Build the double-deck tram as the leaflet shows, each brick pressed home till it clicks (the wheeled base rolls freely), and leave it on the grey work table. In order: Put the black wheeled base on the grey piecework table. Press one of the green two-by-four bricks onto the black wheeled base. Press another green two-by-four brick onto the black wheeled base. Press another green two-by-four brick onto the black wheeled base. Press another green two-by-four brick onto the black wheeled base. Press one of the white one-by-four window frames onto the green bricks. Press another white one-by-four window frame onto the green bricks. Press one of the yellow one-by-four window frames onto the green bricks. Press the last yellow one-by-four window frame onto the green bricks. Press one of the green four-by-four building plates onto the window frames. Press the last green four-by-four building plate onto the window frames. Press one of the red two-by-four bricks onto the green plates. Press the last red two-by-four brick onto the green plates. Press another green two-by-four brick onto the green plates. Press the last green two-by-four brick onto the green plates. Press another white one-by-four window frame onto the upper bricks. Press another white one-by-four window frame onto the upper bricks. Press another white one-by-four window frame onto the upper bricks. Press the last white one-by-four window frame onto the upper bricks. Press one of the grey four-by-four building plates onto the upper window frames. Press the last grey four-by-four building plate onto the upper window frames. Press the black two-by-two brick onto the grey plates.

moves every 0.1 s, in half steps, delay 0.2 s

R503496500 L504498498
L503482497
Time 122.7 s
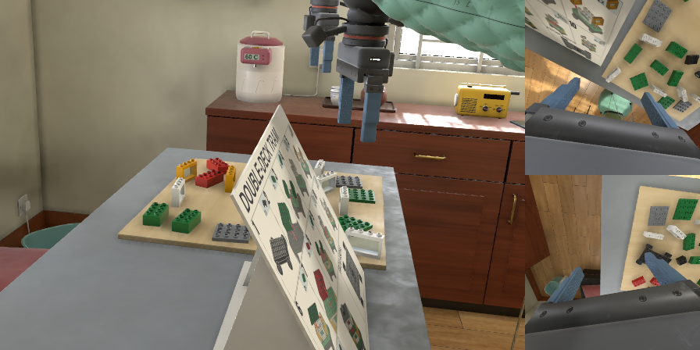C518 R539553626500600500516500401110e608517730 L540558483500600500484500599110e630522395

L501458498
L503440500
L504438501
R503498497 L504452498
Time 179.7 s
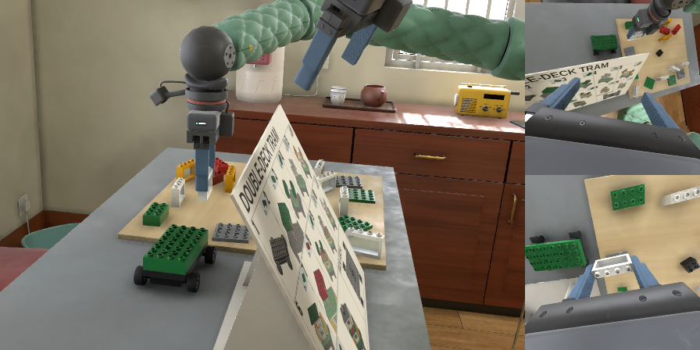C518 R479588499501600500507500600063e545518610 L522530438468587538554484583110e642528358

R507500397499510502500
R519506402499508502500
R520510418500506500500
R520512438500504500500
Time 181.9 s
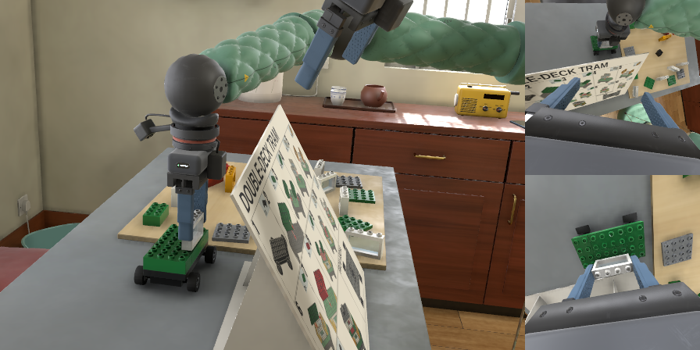C518 R479596466500600500517500598063e546525574 L522530438468587538554484583110e641528358

R502530501
R500530503
R502518504
R502506504
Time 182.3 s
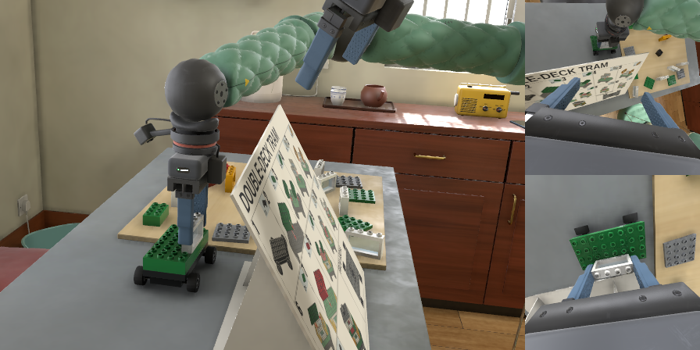C518 R479597466499600500517500598063e546526574 L522530438468587538554484583110e641528358

R502496504
R502492504
hold
hold
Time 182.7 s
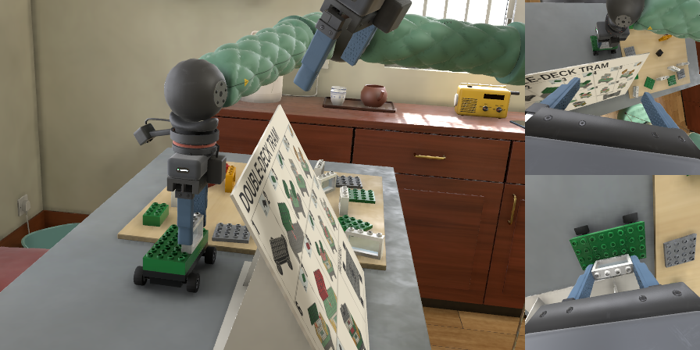C518 R479597466500600500517500598063e546526574 L522530438468587538554484583110e641528358

hold
hold
hold
R502496501500500500511
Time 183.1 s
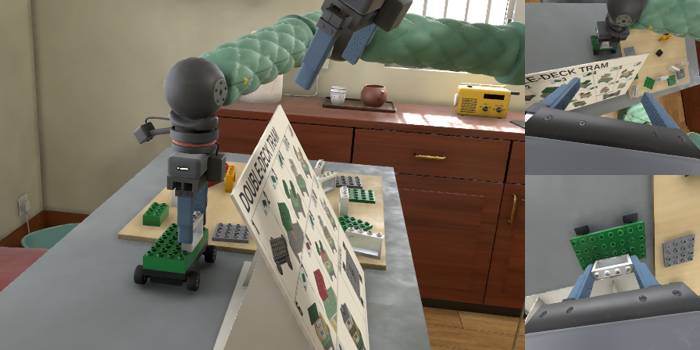C518 R479597466500600500517500598063e546526575 L522530438468587538554484583110e642528358

hold
hold
hold
hold
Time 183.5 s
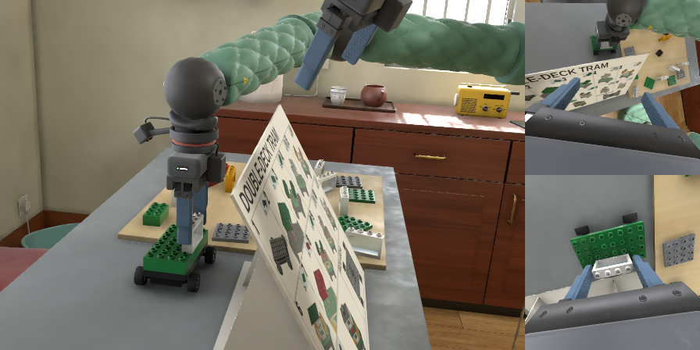C518 R479597466500600500517500598074e546526574 L522530438468587538554484583110e642528358

hold
R503472503500500500503
R501448506
R499436520
R496448543
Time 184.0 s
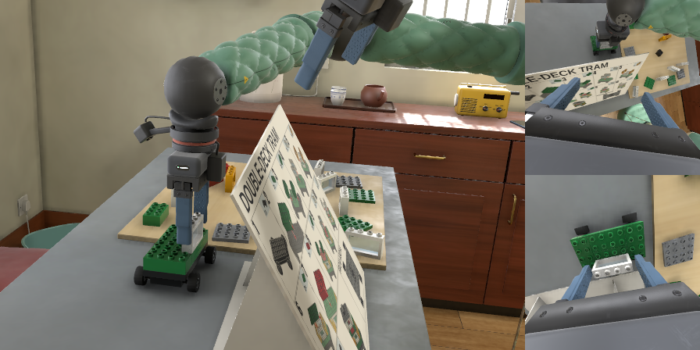C518 R479595466500600500517500598077e546525575 L522530438468587538554484583110e642528358

R485468581500498500500e493490546
R477492613500494500500e489500574
R473510631500494500500e489512589
R474516636500494500500e490518590
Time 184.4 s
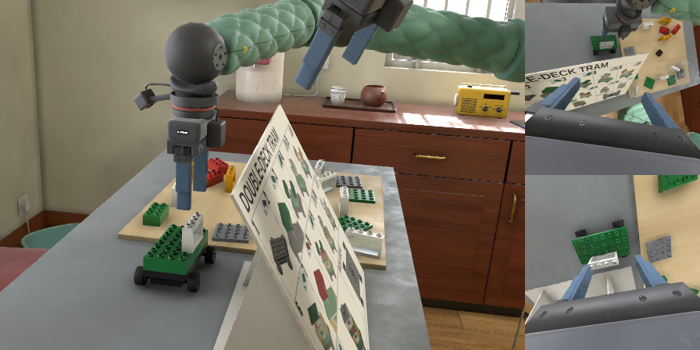C518 R478585474500600500517500599077e546518583 L522530438468587538554484583110e641528358

R476516630500494500500e496520587
R476516630500494500500e498522584
R476516633501492498500e502524582
R475518635501492498500e505522576
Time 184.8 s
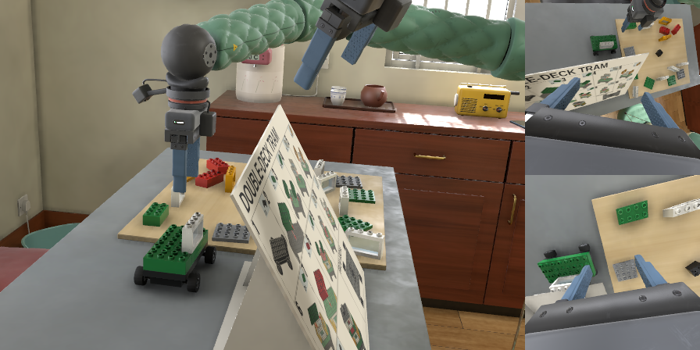C518 R472588501499600500512500599077e544518606 L522530438468587538554484583110e642528358

R474520629500494500500
R478524619500496500500
R484528585
R493528546
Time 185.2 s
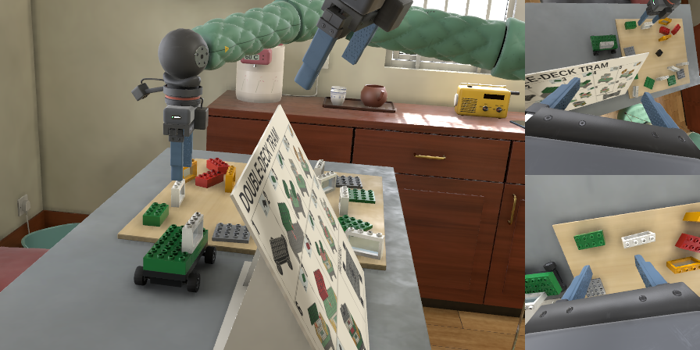C518 R467592528500600500507500600077e547520627 L522530438468587538554484583110e642528358

R500520516500498500500
R501508506
R502502501
hold
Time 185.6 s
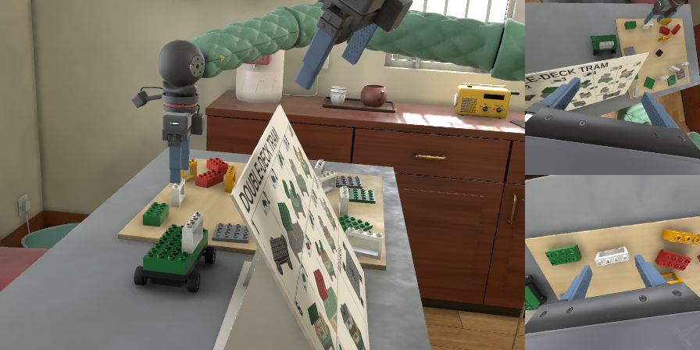C518 R465598540500600500506500600077e548524635 L522530438468587538554484583110e642528358

hold
R502496504
R500498503
R500510503
